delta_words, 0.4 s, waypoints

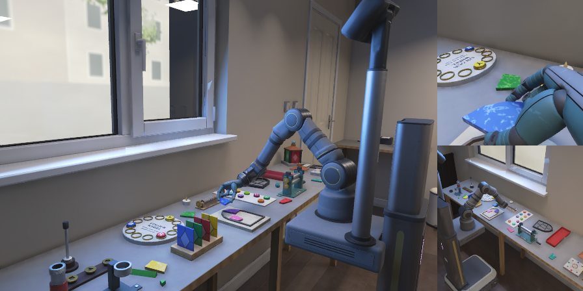R 36 450 1290, -26 64 -72, -94 0 33, 29, tips 12 10 104, 12 65 105, 5 38 52. Base. Camera 524, 0 16 99, 100 -2 0

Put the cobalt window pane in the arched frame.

R right 15 down 30 near 21 tipaway 2 ccw 2 tipright 1 close 15t501514498i502485498m500500500 B500500500
